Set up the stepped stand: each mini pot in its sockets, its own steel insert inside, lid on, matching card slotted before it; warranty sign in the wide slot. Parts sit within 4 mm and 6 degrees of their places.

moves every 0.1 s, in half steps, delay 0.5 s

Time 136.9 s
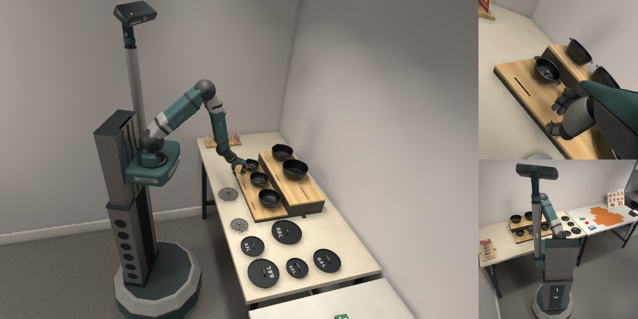C534 R515767596501600500591499541026t515526625i523567625m507568625e470629570

R494504486498502502500
R500500496
hold
R502502500
R502514500
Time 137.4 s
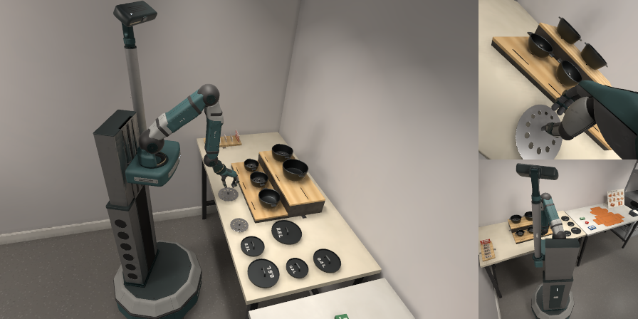C534 R503772576501600501596499528026t515526625i523567625m507568625e474632563

R502528500
R502534500
R502532500
R500526500
R500520500
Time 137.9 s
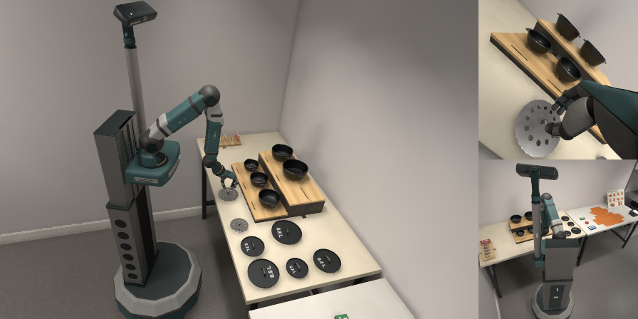C534 R503773574500600500596500528026t515526625i523567625m507568625e475632562

hold
R498504500
hold
R500500500t500506500i500495500m500496500
hold
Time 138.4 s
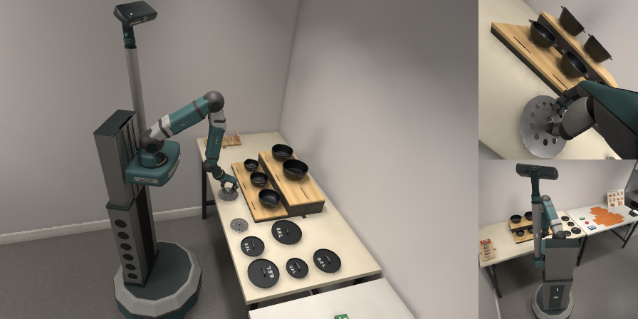C534 R503781574500600500596500528026t515526625i523567625m507568625e480640563

Ri500495500m500496500
Rt500505500i500495500m500495500
Rt500505500i500495500
Rt500505500i500495500m500495500
Rt500500499i500495500m500495500
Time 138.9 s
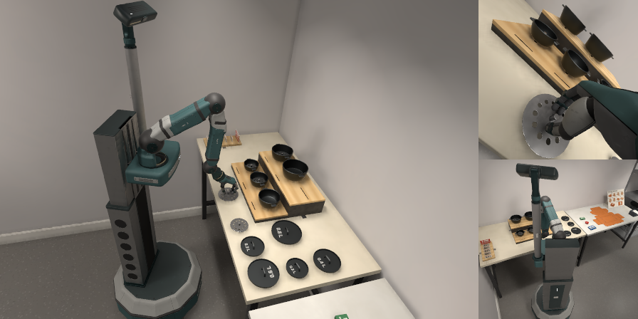C534 R503782574500600500596500528024t515527625i523566625m507567625e481641564

Rt500499500i500495500m500495500
Ri500494500m500495500
Rt500504499i500499499m500499499
Rt501509497i499499498m499499498
Rt501513496i499498498m499498498
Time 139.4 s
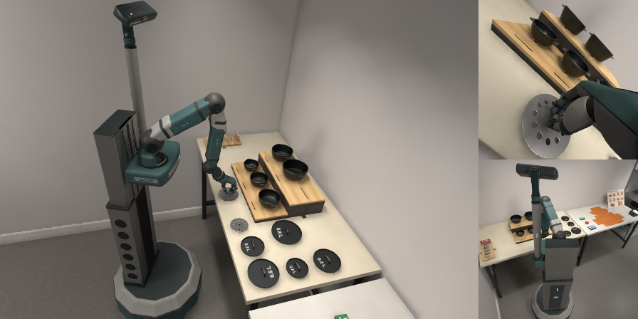C534 R503782574500600500596500528009t515535625i523558625m507560625e481641564

R502486500
R506460502t501509497i499495498m500496498
R518434504m500495498
R540416509t500507498
R560412513i499496499
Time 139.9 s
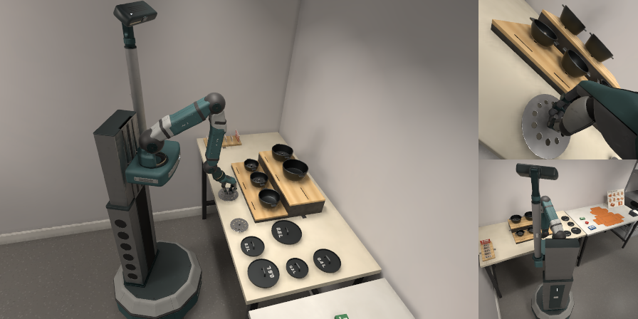C534 R503782574500600500596500528005t515535624i524554625m507556625e481641564

R576418517
R586426520
R590432522
R592438522
R594442520500502498500
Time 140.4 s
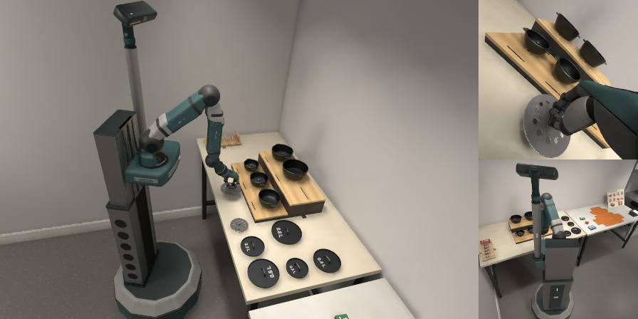C534 R508770575500600500596500527003t515538624i524554625m506557625e473629561

R598446522
R598450522
R600454524
R602456524
R602458524
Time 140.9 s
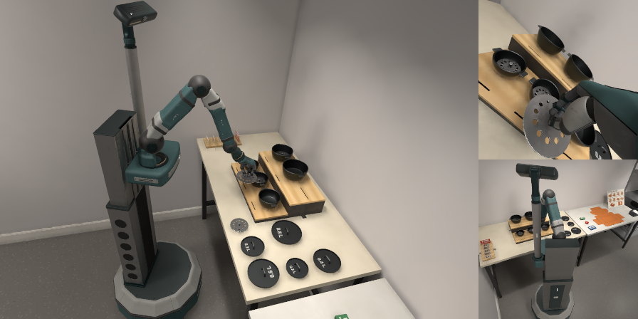C534 R530751580500600499596501527003t515537624i524554625m506557625e464620558

R602460524
R604466524
R606472524
R604480524
R604492524
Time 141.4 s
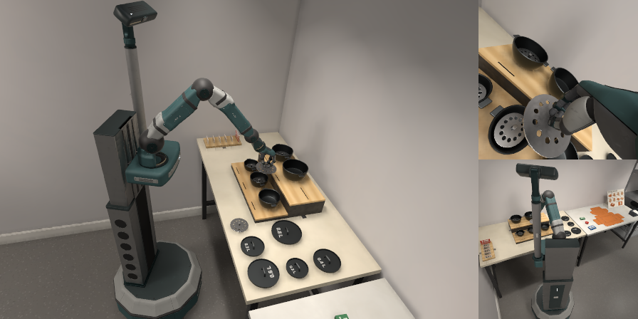C534 R557738587500600499596500527003t515537624i523554625m506557625e469624559

R584510518
R554528511
R526528506
R510514502
hold
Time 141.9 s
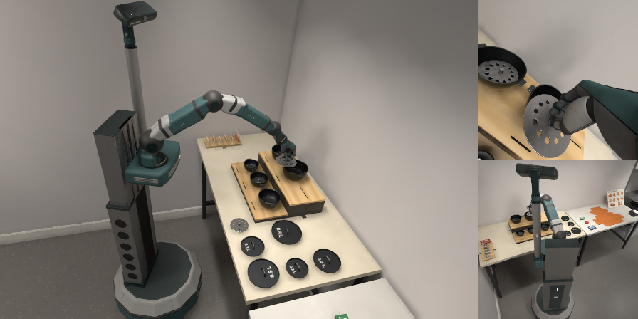C534 R585730593499600499596501526003t515537624i523554625m506557625e481640562

hold
hold
R498516500
R498534500t499509497m500494497
R500542500
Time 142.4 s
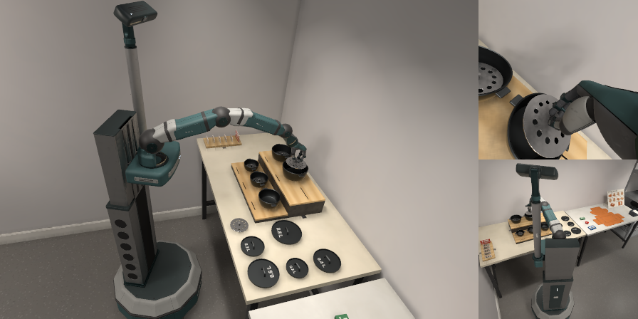C534 R598735596500600499596500526003t515537624i523554625m506557625e489658564

R500540500
R498540498
R500538500
R500540500
R500538500
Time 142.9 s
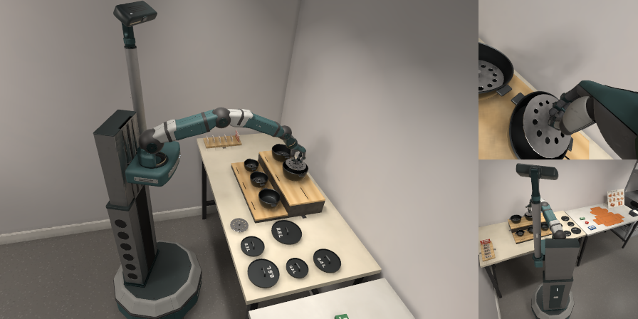C534 R598739596500600499596500526003t515537624i523554625m506557625e489660564

R500530498
R500518498
R498510500
hold
hold
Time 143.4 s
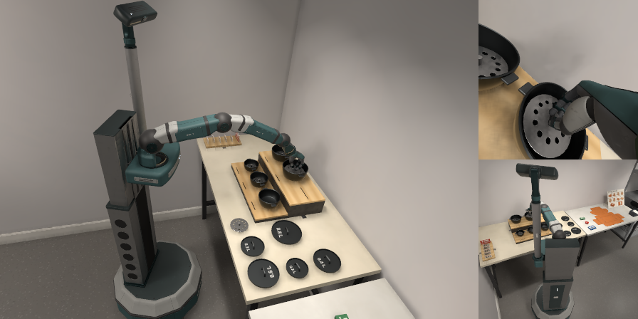C534 R598750596500600499596500526003t515537624i523554625m506557625e491666564

hold
Rt500504499i500498499m500497499
R500500500t500501500i500500501m500500501
Rt500498500i500502500m500502500
R500496500t500496500i500504500m500504500
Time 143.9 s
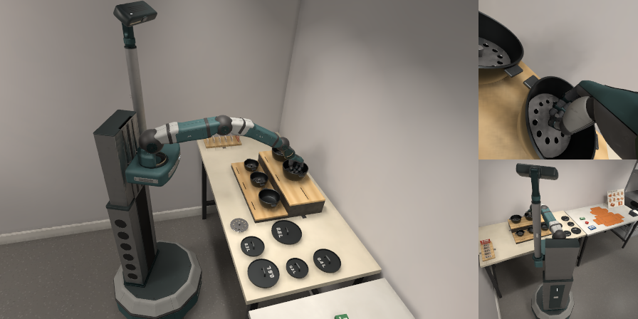C534 R598755596501600499596500526004t515536624i524554625m506557625e492669565

R500476500t500494500i500507499m500507499
R500452498t500498500i500504500m500501500
R496438496t500494500i500509500m500506500
R494436492
R478448476500502502500i500506500m500505500
R457464457500506502500t501498500
R439480437500508500500
R429496427500508500500
R425508423500510502500t500499500
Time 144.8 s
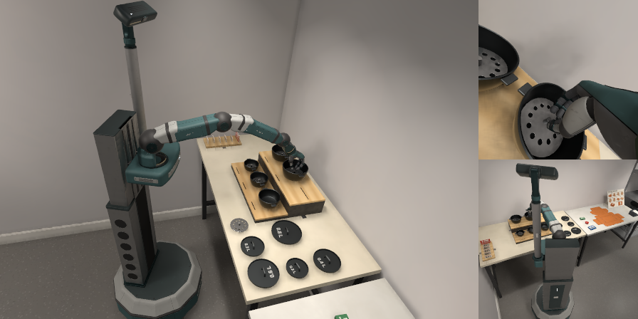C534 R598746596501600499596500526016t515531624i524561625m506562625e490663564

R425516421500510502500
R424520419500510502500
R426524419500512502500
R427526421500512502500
R427528423500512502500
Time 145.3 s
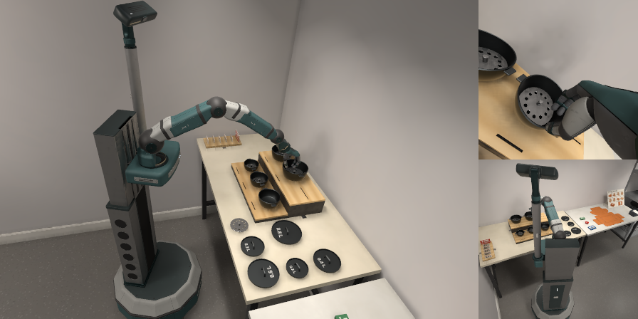C534 R585738584501600500598499521025t515527624i524567625m506567625e483642559

R427530421500514502500
R426532419500514502500
R429534421500514502500
R429536423500516502500
R429536423500516502500
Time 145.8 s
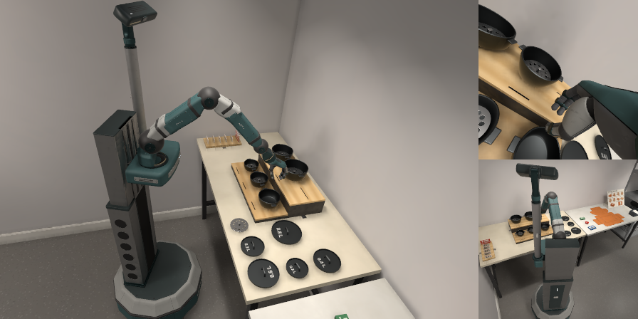C534 R565744563501600500599499511026t515526624i524567625m506567625e475629550

R429538423500516502500
R429540423500518500500
R429542423500518500500
R431548425500520502500
R437552429500518502500
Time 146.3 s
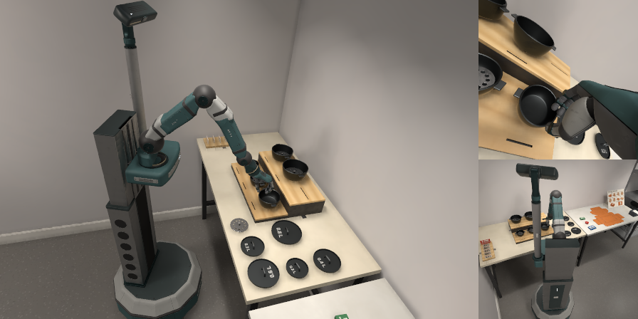C534 R546752543500600500600500497026t515526624i524567625m506567625e471624542

R451552445498514500500
R465546463500510500500
R482528478500506500500
hold
hold
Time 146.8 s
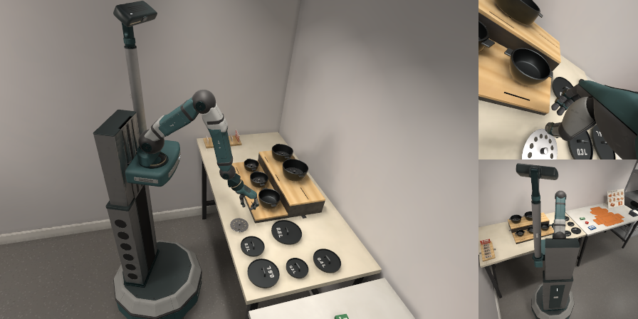C534 R527764524500600500598501480026t515526624i524567625m506567625e472627531

hold
R500514498
R502528498
R502534498
R500532498
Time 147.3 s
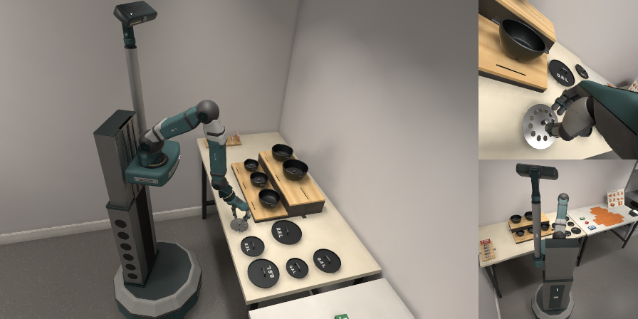C534 R519773516500600500596500472026t515526624i524567625m506567625e476633524

R498528500
R500520500
R500510500
hold
hold
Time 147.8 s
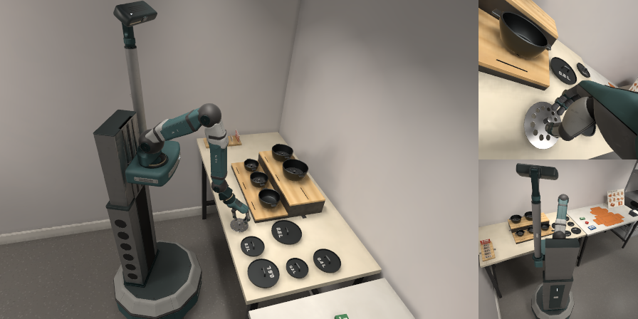C534 R519777515499600500596501472026t515526624i524567625m506567625e479637523

Rt500504500i500496500m500495500
hold
Rt500504500i500496500m500495500
Rt500504500i500496500m500495500
Ri500496500m500495500
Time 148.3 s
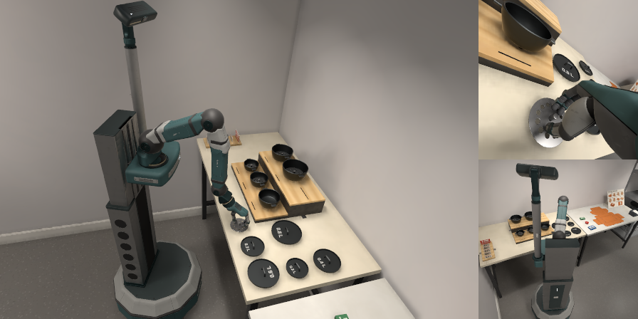C534 R519782515499600500596500472026t515526624i524567625m506567625e481642523

Rt500503500i500496500m500495500
Rt500503500i500495500m500495500
Rt500504500i500495500m500495500
Rt500504500i500495500m500495500
Rt500499500i500495500m500500499
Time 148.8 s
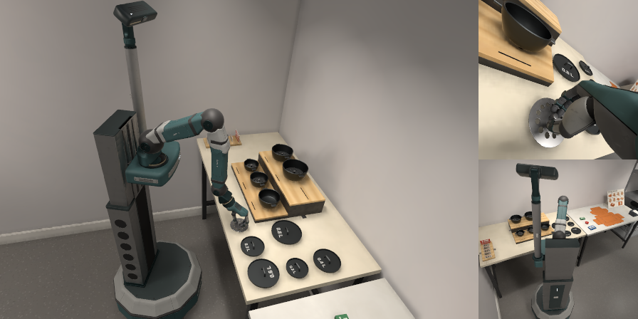C534 R519782515499600500596500472014t515532624i524562625m506560625e481642523

Rt500503499i499499499m500498498
Rt500508498i499498499m500497498
R500498500
R502476500i499497499m499496499
R504452504
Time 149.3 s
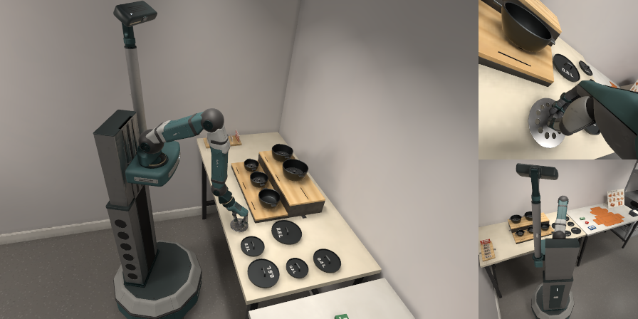C534 R519782515500600500596500472005t515535625i524556626m507554626e481641523

R514428514500496500500i499496498
R529414527500490500500t501507497i499495498
R547420543500486500500t501509497m500496498
R559434555500484500500t501510497
R569450565500482500500i499495498
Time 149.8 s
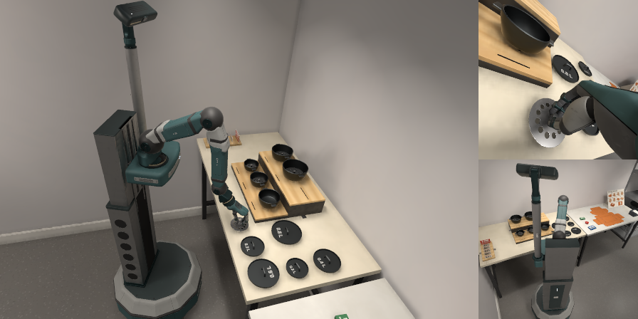C534 R519779515499600500596501472004t515536624i524556626m506554625e480640523

R575462571500480500500t500509497
R577474573500480500500
R577482575500482500500
R577490577500484498500
R575494575500484498500
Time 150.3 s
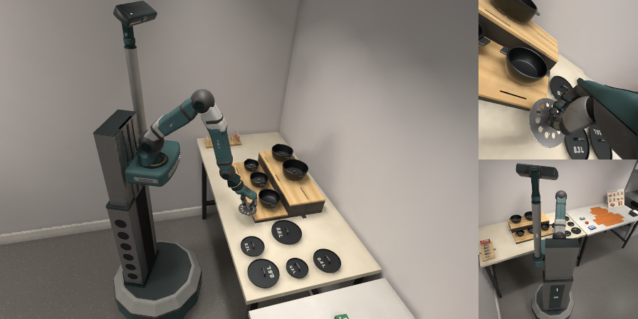C534 R530760525500600500598500483003t516537624i524556625m506553625e471625531

R561502561500488500500
R545508545500492500500
R525506528500494498500
R508500510500498498500
hold
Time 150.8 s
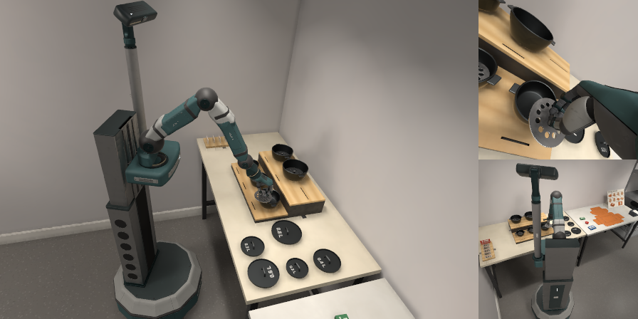C534 R551755544499600499600501500003t515537624i524556625m506553625e473627541

R498500500
hold
hold
hold
hold
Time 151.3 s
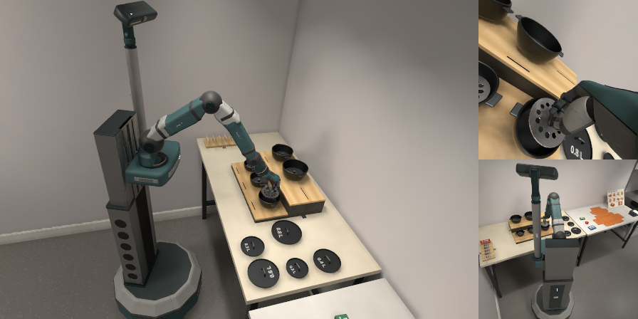C534 R559755552500600499600500505003t515537624i524556625m506553625e478632546

R500500502
hold
R500498500
hold
R500508498
R500528498
R502542498
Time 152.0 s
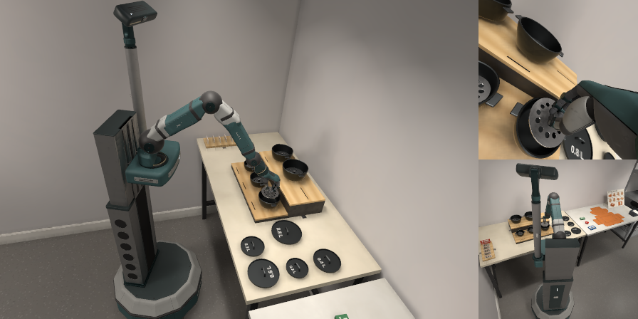C534 R559756552500600499600500505003t515537624i524556625m506553625e478632546

R502546498
R500544498
R498542500
R498538500
R500528500
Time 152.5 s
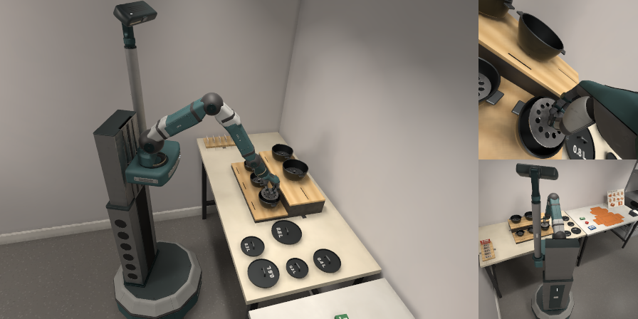C534 R559760552500600499600500505003t515537624i524556625m506553625e479634546

R500516500
hold
hold
Rt500507498i499496499m500498499
Rt500502500i500499500m500499500
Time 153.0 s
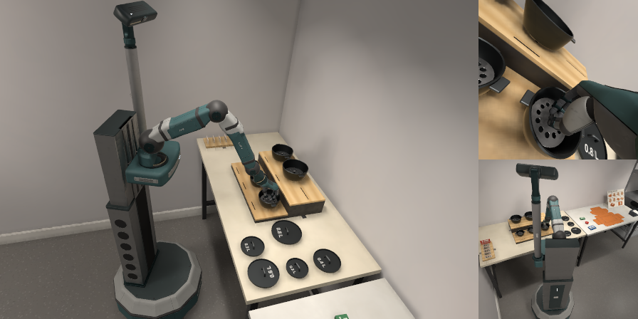C534 R559771552500600499600500505003t515537624i524556625m506553625e484642546

Rt500499500i500501500m500501500
R500496500t500497500i500503500m500503500
R500484500t500495500i500505500m500505500
R500468500t500493500i500507500m500510500
R500456500t500496500i500505500
R500448498t500499500m500505500
R500452498
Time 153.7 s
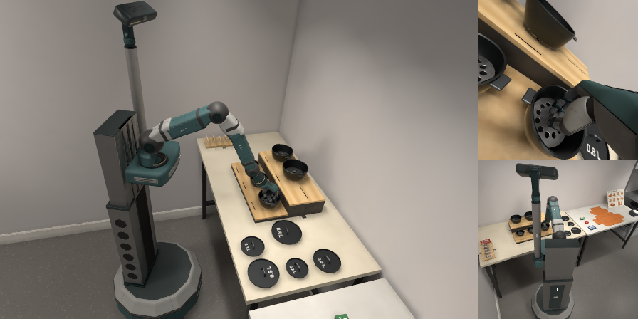C534 R559772552500600499600500505005t515535624i524557625m506554625e485644546

R500460500
R500478500
R500492500
hold
hold
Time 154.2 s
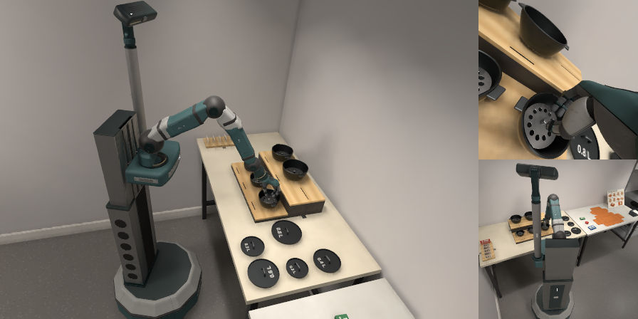C534 R559762552500600499600500505019t515530624i524564625m506564625e482637546

Rt500499500i500502500m500499500
Rt500490502i499512503m500493496
Rt500475502i498525502m499482477
Rt500466500i496534499m500480461
Rt500472498i493528496m500489458
Rt500480496i494517496m501497476
Rm501499491
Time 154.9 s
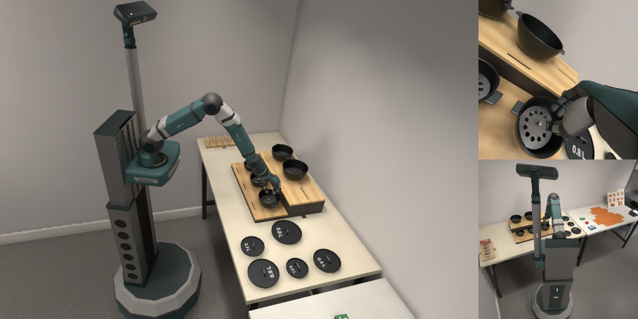C534 R559758552500600499600500505020t515530624i524565626m506564625e479634546

Ri498502499m500500496
hold
Rt500499500
Rm500501499
hold
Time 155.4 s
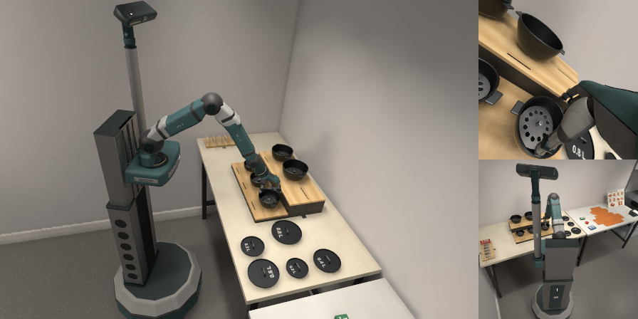C534 R559758552500600499600500505067t515491624i517604624m506543578e479634546

R498498494t500514502i500486502
R492492474496500506500t500517502i500483502
R485490450492498512500i500485501
R481498422488496520500t500509500i500489500
R474512404486494526500t500509500i500490500
R472520397489494528500t500510500i500489500
